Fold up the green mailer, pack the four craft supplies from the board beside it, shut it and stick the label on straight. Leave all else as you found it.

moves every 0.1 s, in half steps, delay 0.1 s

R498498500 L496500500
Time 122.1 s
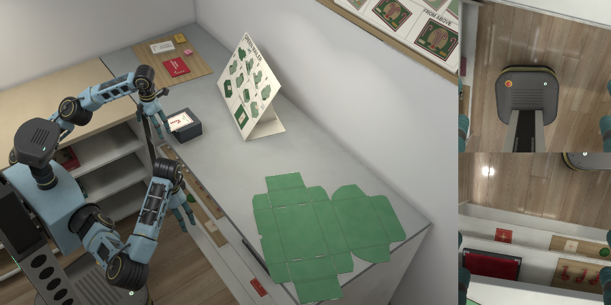C548 R446805459500600500428500570112t519434631i519566631m481566631r481434631e420783395 L419791550500600500572500430112t519566631i519434631m481434631r481566631e351772548

E509502
E532509
E566518
E600527
E627534
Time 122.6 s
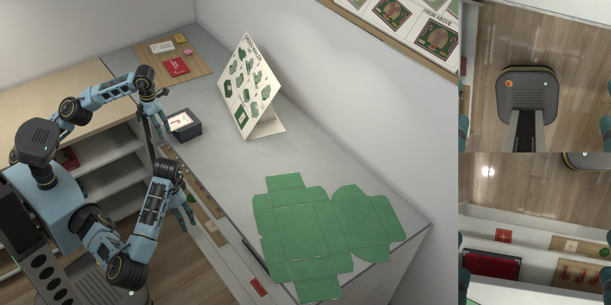C548 R446805459500600500428500570112t519434631i519566631m481566631r481434631e420783395 L419791550500600500572500430112t519566631i519434631m481434631r481566631e351772548

E641538
E640537
E624533
E594525
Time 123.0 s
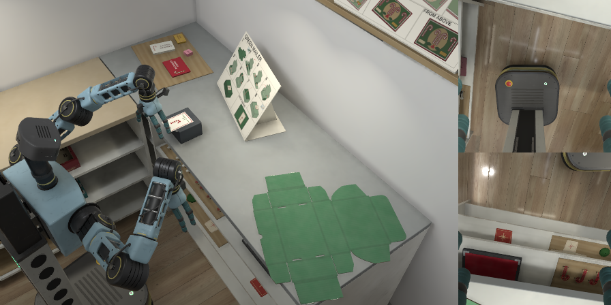C548 R446805459500600500428500570112t519434631i519566631m481566631r481434631e420783395 L419791550500600500572500430112t519566631i519434631m481434631r481566631e351772548

E557515
hold
hold
hold
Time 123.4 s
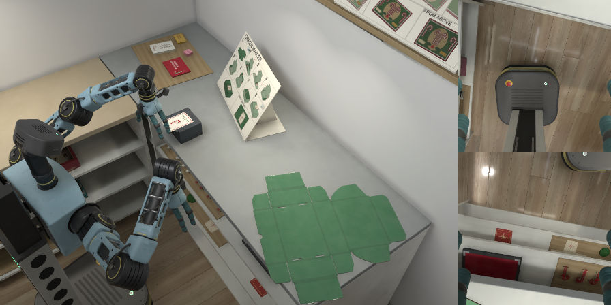C548 R446805459500600500428500570112t519434631i519566631m481566631r481434631e420783395 L419791550500600500572500430112t519566631i519434631m481434631r481566631e351772548

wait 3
L496498498
R497492500e500494500 L496492498e502494499
R497482500e500484500 L496482498e502484499
R497470500e500472500 L496470501e500472500
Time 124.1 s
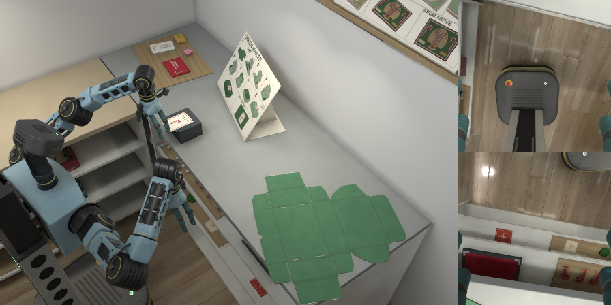C548 R446805459500600500428500570112t519434631i519566631m481566631r481434631e420782395 L419791550500600500572500430112t519566631i519434631m481434631r481566631e351771548

R496458501e500460500 L496458501e502460499
R496446501e501448502 L496446501e504452492
R497434500e500440503 L497434500e509448477
R497432500e500438503 L497434500e509446480
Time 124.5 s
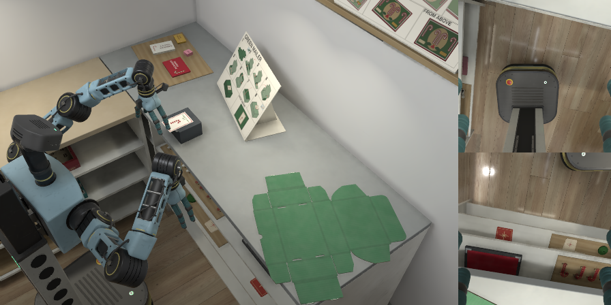C548 R446798459500600500428500570112t519434631i519566631m481566631r481434631e420774395 L419783550500600500572500430112t519566631i519434631m481434631r481566631e351763547

R497434500e500440503 L497436500e506444485
R497440500e500442500 L496442498e502444496
R497444500e500444500 L496444501e502446499
R497444500e500446500 L496444501e502446499
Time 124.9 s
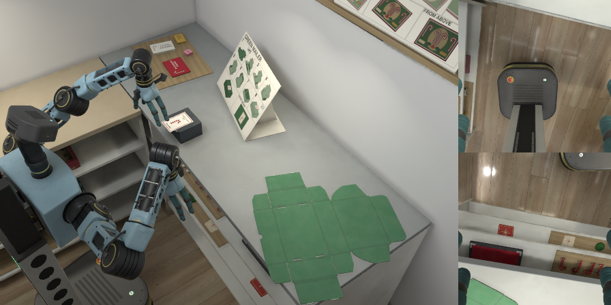C548 R446787459500600500428500570112t519434631i519566631m481566631r481434631e420764395 L419773550500600500572500430112t519566631i519434631m481434631r481566631e352753545

R497444500e500446500 L496444501e502446499
R496442501e501444502 L496442498e502446496
R496442501e501444502 L496442498e502446496
R496442501e501444502 L496444498e502446499
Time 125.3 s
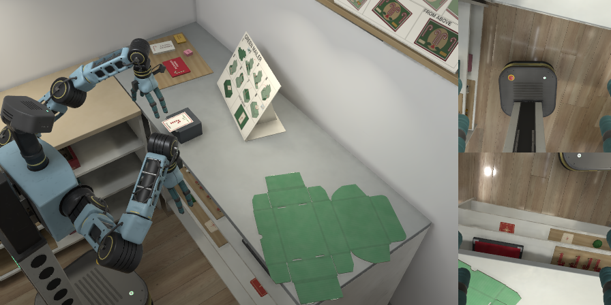C548 R446777459500600500428500570112t519434631i519566631m481566631r481434631e420754395 L419763550500600500572500430112t519566631i519434631m481434631r481566631e352744545

R497442500e500446500 L496444501e500446500
R497442500e500444500 L496444501e502446499
R497440500e500444500 L496442501e502446496
R497442500e500444500 L494442499e502446496
